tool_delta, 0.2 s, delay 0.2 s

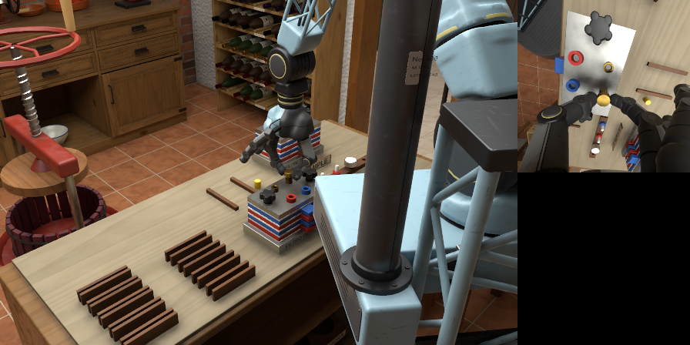R 69 649 1109, 0 100 0, -81 0 59, 19, tips 0 -23 175, 30 118 162, 0 19 177, -30 118 162. Base. Camera 810, 0 51 86, 100 1 0

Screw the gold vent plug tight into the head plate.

R501500500500500589485t500513495i500487509m500481493r500487509 B500500500
